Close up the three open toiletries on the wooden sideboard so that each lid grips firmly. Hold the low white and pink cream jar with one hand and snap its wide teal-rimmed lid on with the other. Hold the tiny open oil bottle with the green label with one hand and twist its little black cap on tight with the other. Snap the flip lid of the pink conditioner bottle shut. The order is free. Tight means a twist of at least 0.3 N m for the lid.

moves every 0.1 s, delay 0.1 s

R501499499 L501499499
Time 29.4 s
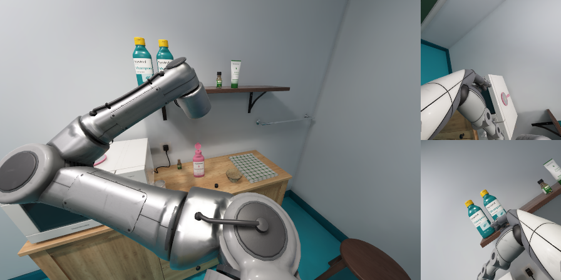C524 R445511383406515530524466591104t509490633i525612635m507613635r489613631e422544301 L387553267524503597592467478104t509510633i525388635m507387635r489387631e390619173

hold
Lr499511501
Lr499545493
Li501500500r500563468
Lr501553444
Lr502524450
hold
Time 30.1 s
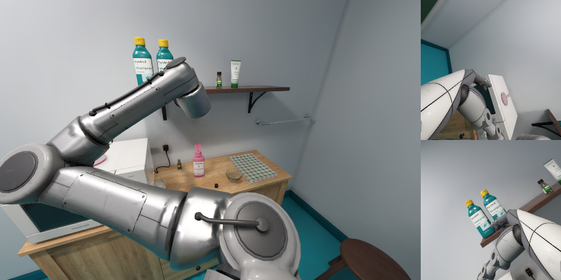C524 R445511383406515530524466591104t509490633i525612635m507613635r489613631e422544301 L387553267524503597592467478104t509510633i525388635m507387635r487444612e390619173

Lr500500492
Lr500500498
hold
Rr500489501
Rr499455493
Ri501500500r499437468
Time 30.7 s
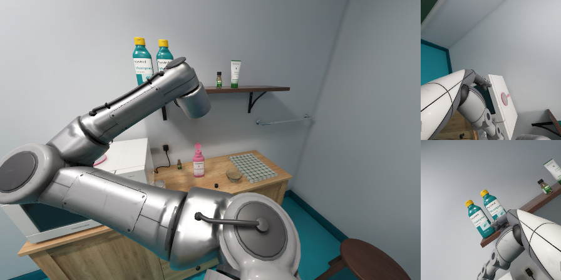C524 R445511383406515530524466591104t509490633i525612635m507613635r489611632e422544301 L387553267524503597592467478104t509510633i526388635m507387635r489457572e390619173

Rr500447443
Rr500476450
hold
Rr501500492
Rt500502501i500499500 Lt500498501i500501500
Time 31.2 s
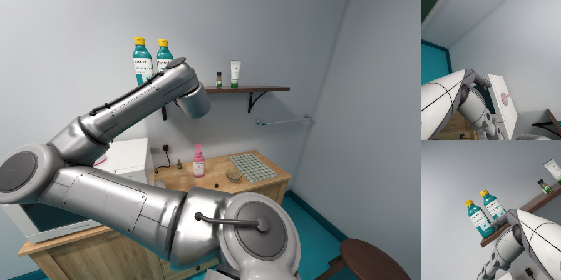C524 R445511383406515530524466591104t509490633i526612635m507613635r488543574e422544301 L387553267524503597592467478104t509510633i526388635m507387635r489457572e390619173

R502503501t501506501i500496501m500496500r501500499 L501500504500500501500t501494501i500504501m500504500
R501508502499499499500t501509501i500493500m500493500 L501501510499501502500t501491501i500507501m500507500
R501518506498498498500t502510500i500491500m500490500 L500503522498503504500t502490500i500510500m500510500
R500528509498497497500t501507500i500490500m500489500 L498505534497505505500t501493500i500511500m500511500
R500538512497496496500i500496500m500495500 L497508544496506507500i500502499m500505500e498495523
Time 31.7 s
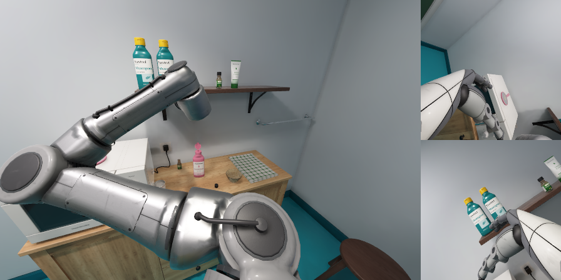C524 R444515384406516529522467592090t510499635i526604636m507606635r489543572e422546303 L387554272526505597592469477090t510501635i526396636m506394635r489457572e389618176

R499543514496495495500i500497500m500496500 L497509550495506508500i500502500m500504500e498493528
R500545514496495495500t500501500 L497509552495506509500t500499500i500501500e497490529
R500544514496495495500t500502500 L498508552495506509500t500498500r500500499e496487529
R500544513496495495500t500510501i500496501m500495500r500500498 L497508552495506509500t500490501i500505501m500504500r500500497e497486529
R499544513497495495500t500502500i500499500m500499500r500501500 L497508552495506509500t500498500i500501500m500501500r500500499e498484530
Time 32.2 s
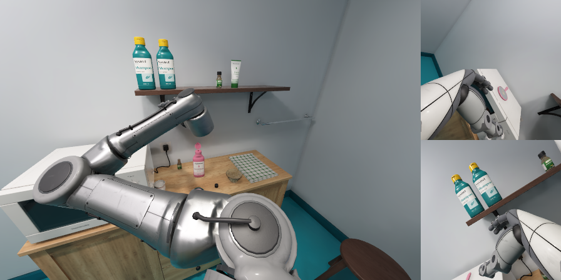C524 R444537391405526519512471595080t511503634i526598636m506598635r489543572e424558310 L385559297535517592593480468080t511497634i526402636m506402635r489457572e388613189

R499545512497496495500t500504500i500497500m500497500r500500499 L497509552495506509500t500496500i500502500m500503500e498483531
R498545513496496495500t500497499i500502499m500502500r500500501 L497509552495506509500t500503499i500498499m500498500r500500501e499482532
R498544513496495495500 L497509552495506509500e500479533
R499544513496495496500i500502500 L497508552495506509500e496470529
R499545512497495496500 L498508550496506508500e494465526
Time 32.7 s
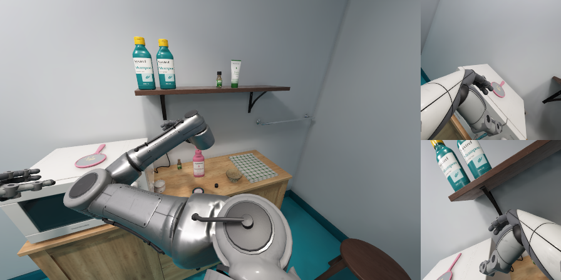C524 R442562398407535509501477597075t511506634i526597635m506597635r489543571e427572316 L384564325542532585591491458075t511494634i526403635m506403635r489457571e387604205

R498544512497495496500t500499500 L498507545496506508500t500501500e494462523
R498544512497495496500 L497505535497504506500e497468520
R499544512497495496500 L498502523498502504500e499477515
R499545512497495495500 L499501511499501503500e500488508
R499544512497495495500 L500499503e500494503
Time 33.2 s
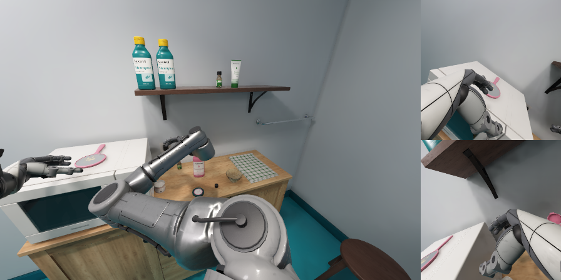C525 R441587404409541498490483598078t511504634i526598636m506597635r489543571e433586321 L382569346545543578587499450078t511496634i526402635m506402635r489457571e384587216

R499544512497495496500 L500499499
R499544512497495496500
R499544512497496496500e515521508
R498544512497495496500e515519508
R499544512497495496500e517520509
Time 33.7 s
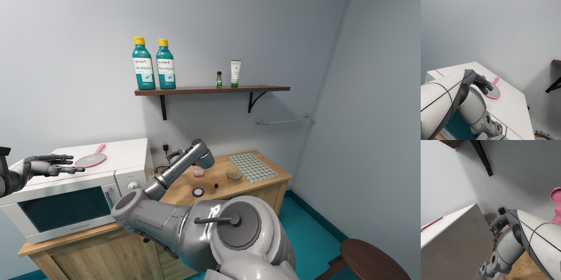C525 R440612411413548486479490597078t511504634i526598636m506598635r489543571e441599326 L382569347545544578587500450078t511496634i526402635m506402635r489457571e384586216

R500544512497496495500
R499542511497496495500
R499538510497496496500
R500530508498497497500
R500520505499498498500
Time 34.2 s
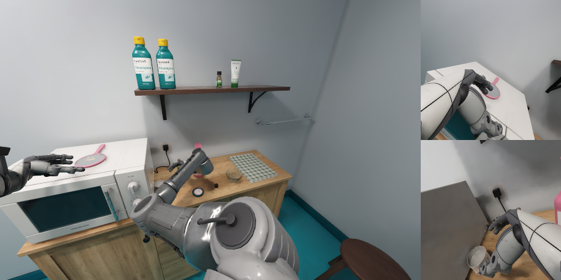C525 R439635417419553475469498595078t511504634i526598636m506598635r489543571e450608331 L382569347545544578587500450078t511496634i526402635m506402635r489457571e384585216

R501509502
R501502500500500499500
hold
hold
hold
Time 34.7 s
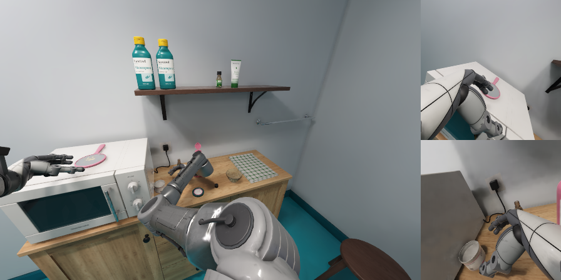C525 R440641419421554472467500594078t511504634i526598636m506598635r489543571e453611332 L382569347545544578587500450078t511496634i526402635m506402635r489457571e384586216

hold
hold
R501497498 L502497497
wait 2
R500498498
hold
R500499498
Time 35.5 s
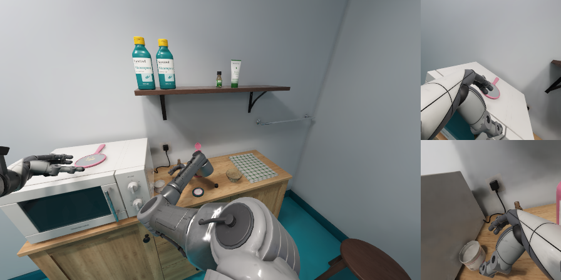C525 R440640419421554472467500595078t511504634i526598636m506598635r489543571e453611332 L382569347545544578587500450078t511496634i526402635m506402635r489457571e384585216

R497500495
R492501492e493498493
R485504489
R481509488
R480512489
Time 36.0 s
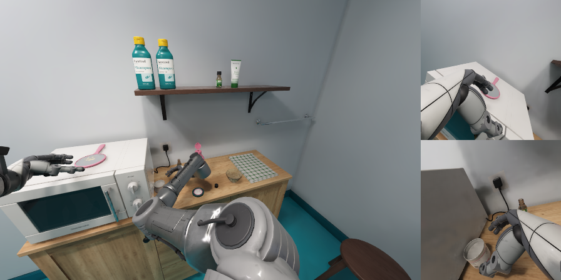C525 R435642416421554472467500594078t511504634i526598636m506598635r489543571e451611329 L382569347545544578587500450078t511496634i526402635m506402635r489457571e384585216

R481513491
R484511493
R486510494
R488507495
R490506495
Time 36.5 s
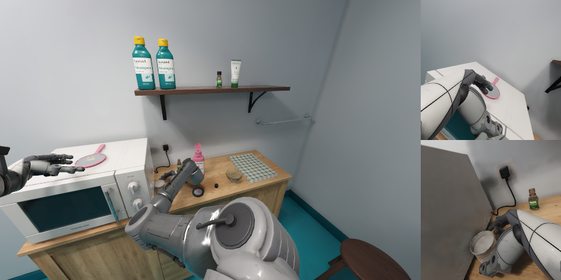C525 R426649412421554472467500594078t511504634i526598636m506598635r489543571e448613323 L382569347545544578587500450078t511496634i526402635m506402635r489457571e384585216

R493504496
R496502497
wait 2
Rt500503500i500499500m500498500
Rt501506500i500495500m500495500
Rt501509500i500492500m500492500
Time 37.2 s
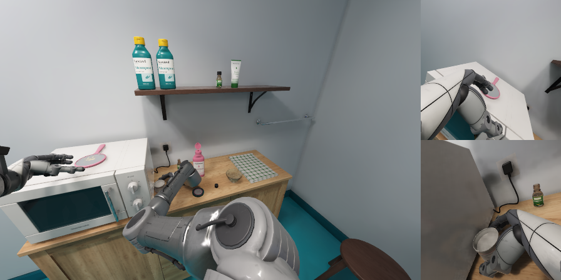C525 R423651411421554472467500594078t511504634i526598636m506597635r489543571e447613321 L382569347545544578587500450078t511496634i526402635m506402635r489457571e384585216

Rt502510500i500490500m500490500
Rt501505500i500496500m500495500
Rt500499500i500495500m500495500
Rt500504500i500498500m500497500
Rt501517498i499492499m500492498r500500497
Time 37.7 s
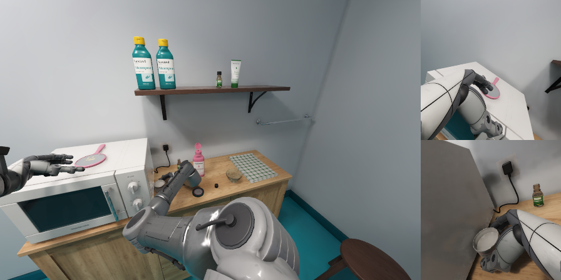C525 R423651411421554472467500594060t512513634i526588636m506588635r489543571e447613321 L382569347545544578587500450078t511496634i526402635m506402635r489457571e384585216

Rt502530495i499488498m500488497
Rt502531494i499487498m500487496r500500497
Rt502530495i499486498m500485497r500500497
Rt502527495m500486497r500500497
Rt502524496i499488499m500487498r500500497
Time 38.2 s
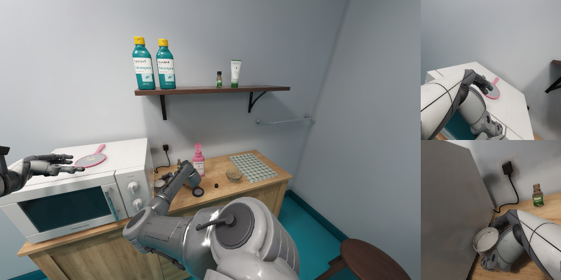C525 R423651411421554472467500594055t513515634i526586635m507587635r489544568e447613321 L382569347545544578587500450078t511496634i526402635m506402635r489457571e384585216

Rt501521497i499490499m500489498r500501497
Rt501519497i499491499m500490498r500501497
Rt501517498r500501497
Rt501516498i499492499m500491498r500501497
Rt501516498
R503496500t501516498r500501499
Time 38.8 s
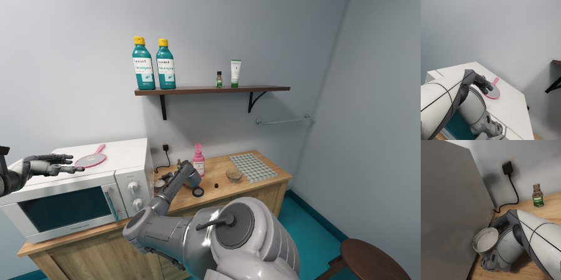C525 R423651411421554472467500594056t513514634i526586635m507587635r489545561e447613321 L382569347545544578587500450078t511496634i526402635m506402635r489457571e384585216

R506494501t501516498r500501499
R511488500t501517498
R514480498t501517498e498493505
R516470493501499500500t501517498e495490504
R517463487t501517498e492489501
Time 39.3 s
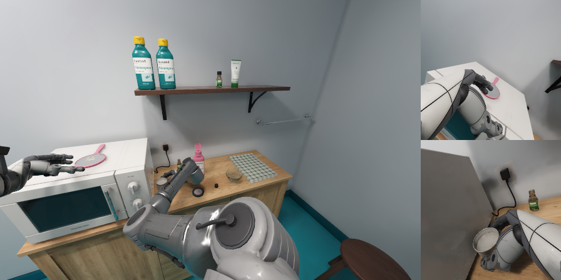C525 R428645411421554473467500595056t513514634i526586635m507587635r489546560e447612322 L382569347545544578587500450078t511496634i526402635m506402635r489457571e384585216

R517458483500498500500t501517498e491487500
R516455482t501517498e491485502
R516454482500497500500t501517498e492484503
R515456482t501517498e493484505
R511464485499498500500t501517498
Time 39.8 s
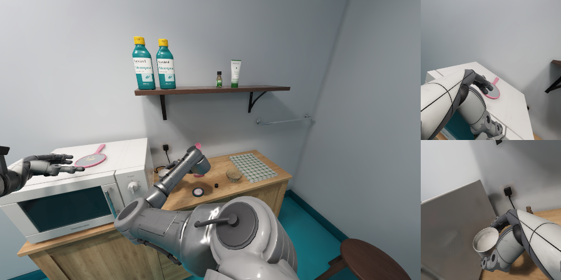C525 R436624403422555471465499594056t513514634i526586635m507587635r489546560e442605322 L382569347545544578587500450078t511496634i526402635m506402635r489457571e384585216

R507474488499498500500t501517498
R509477494500499501500t501517498e509513502
R509476494501499501500t501517498e538558497
R507473489500497500500t501518498m499491498e558576498
R504470483499496501500t501518498e561563504
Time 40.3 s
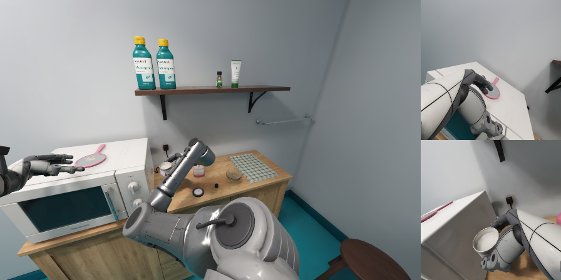C524 R441611400422555471464499593056t513514634i526586635m507587635r489546560e447611323 L382569347545544578587500450078t511496634i526402635m506402635r489457571e384585216

R504463482499497502500t501517498e557541513
R503460481499497502500t501518497e552526519
R500458481500496502500t501518497e545513523
R497458482500496501500t501518497e537503526
R491459483499495501500t501519497i499491499e527496525
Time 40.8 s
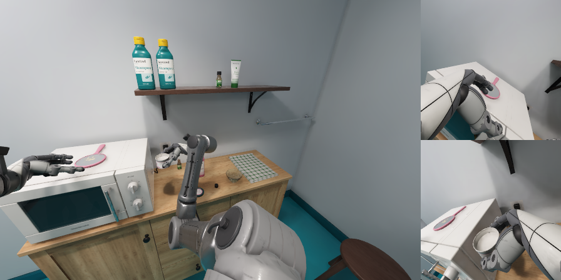C525 R441591390424555465458500591056t513514634i526586635m506587635r489546560e475631330 L382569347545544578587500450078t511496634i526402635m506402635r489457571e384585216

R485463484499495502500t501519497m500490498e519492523
R476470485500495502500t501520497e515492518
R469476487500495501500t501519497e515492516
R462484489500495501500t501519498e518493515
R458491490500495501500t501519498e521495515
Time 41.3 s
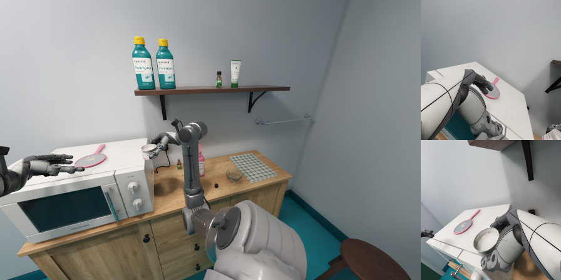C525 R432576383427555459451500587056t513514634i525586635m506587635r489546560e485627342 L382569347545544578587500450078t511496634i526402635m506402635r489457571e384585216

R455499491500495501500t501519497e512496510
R454503492500496501500t501519497e495497501
R456507493500497501500t501519497
R460509494500498501500t501519497
R471511495500499501500t501519497
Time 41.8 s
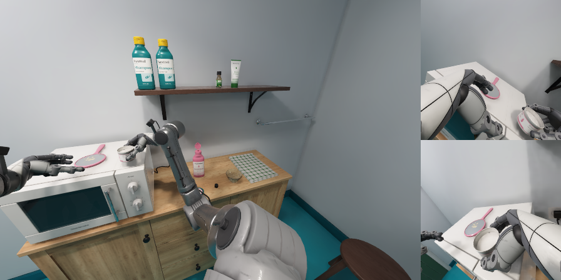C525 R409577379431555453444500583056t513514634i525586635m506587635r489546560e488625345 L382569347545544578587500450078t511496634i526402635m506402635r489457571e384585216

R483513497500499501500t501519497
R493512498t501519497
R498510499t501519498
R500507499500501501500t501519498
R500504498t501519497
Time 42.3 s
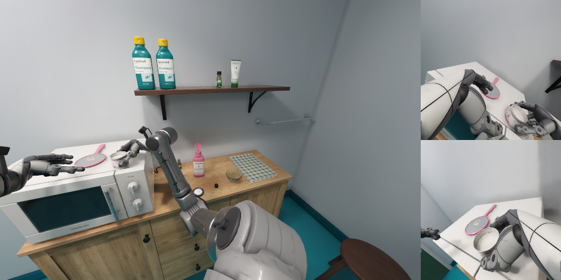C525 R400584378432555452442500582056t513514634i526586635m506587635r489546560e485627342 L382569347545544578587500450078t511496634i526402635m506402635r489457571e384585216

Rt501519497
Rt501519497
Rt501519498
Rt501519497
Rt500514499i499493500m500492499
Rt500505500i500498500m500497500
Rt500499500i500501500m500501500
hold
Ri500501500m500501500
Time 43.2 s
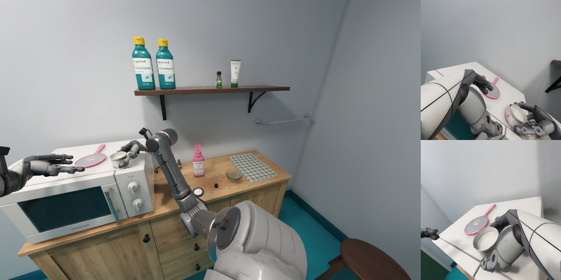C524 R400584378431554452443500582059t512513634i526587636m507588635r489546560e485628341 L382569347545544578587500450078t511496634i526402635m506402635r489457571e384585216

Rt500499500i500501500m500501500
Rt500497500i500503500m500503500
Rt499493500i500506500m500506500r500499503
Rt499492500i500509500m500508500r500498506
Rr500498508
Rr500498507
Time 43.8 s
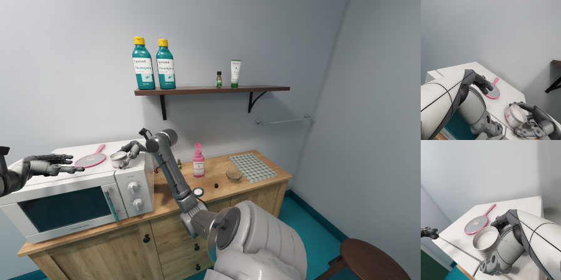C525 R400585378431554452443500582072t511507634i526594636m507595635r489545563e485628341 L382569347545544578587500450078t511496634i526402635m506402635r489457571e384585216

Rr500499505
hold
R501498499
R501497499r500500501
R502497499
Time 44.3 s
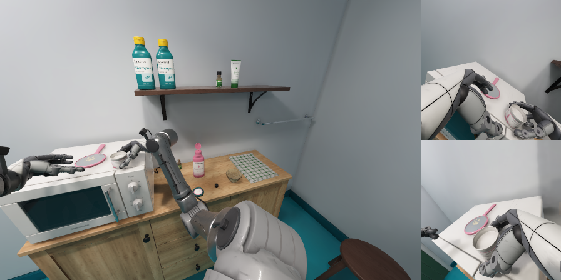C525 R400584378431554452443500582078t511504634i526598636m507597635r489543571e486628341 L382569347545544578587500450078t511496634i526402635m506402635r489457571e384585216

R503496500
R507494503
R511492506
R516488509
R521485512t500499500i500502500m500502500
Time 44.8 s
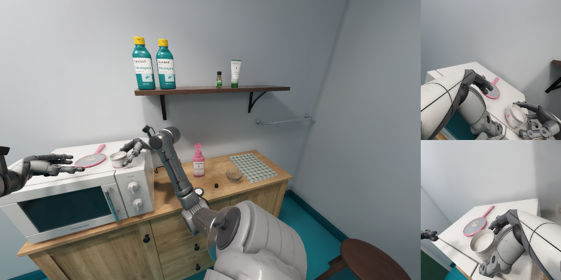C525 R403582380431554452443500582078t511504634i526598636m507597635r489543571e487627343 L382569347545544578587500450078t511496634i526402635m506402635r489457571e384585216

R526483515501500498500t499497500i500504500m500504500 L502500500
R531485515502501495500 L503501502
R536491515503503492500 L505502505
R539499514505504490500e538488521 L506503508e501494506
R540507512506505488500e554488521 L508505510e500490506
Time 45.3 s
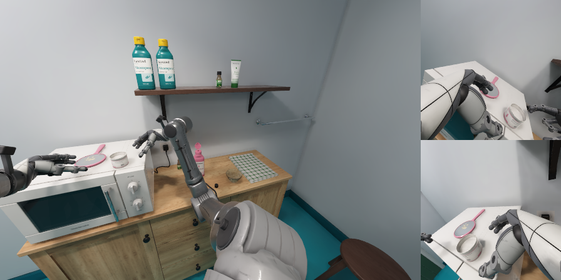C525 R419576389434561456445502584085t510501634i526601636m507601635r489543571e494621351 L383570349545544578587500450078t511496634i526402635m506402635r489457571e385585217

R539514510506506487500e556490516 L509506511e503493509
R537521508506506487500e548495508 L509506512
R535526507506506486500e551495504 L508506513
R534531507506507486500e547497499 L508506513
R534534506506508487500 L509506512
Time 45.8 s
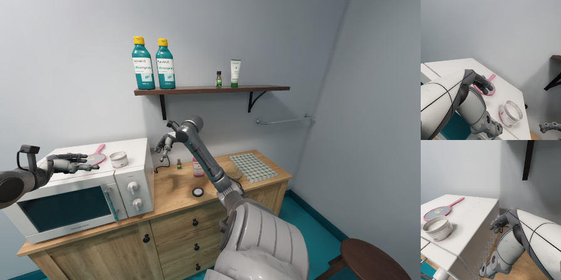C525 R439588395447580471456504590085t510501634i526601636m507601635r489543571e521617358 L387573356545544578586500450078t511496634i526402635m506402635r489457571e386583222

R533536505506508487500 L509506511
R531538505506508486500 L507505509
R530539505506508486500 L505503506
R529538504505508487500 L503501503
R528537503505508487500
